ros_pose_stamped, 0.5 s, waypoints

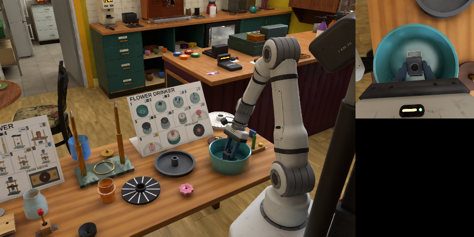R 397 -146 59, 5 35 -94, 95 -31 -6, 39. Base. Camera -172 786 818, 61 -63 -48, -73 -69 -1
pose: {position: {x: 0.3970, y: -0.1462, z: 0.0585}, orientation: {x: -0.800, y: -0.572, z: -0.125, w: 0.128}}
gripper: {position: 0.0391}
base: {forward: 0.0000, left: 0.0000, turn_left: 0.000}

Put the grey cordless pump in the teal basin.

pose: {position: {x: 0.3978, y: -0.1475, z: 0.0497}, orientation: {x: -0.801, y: -0.576, z: -0.124, w: 0.105}}
gripper: {position: 0.0000}
base: {forward: -0.0002, left: 0.0000, turn_left: 0.000}
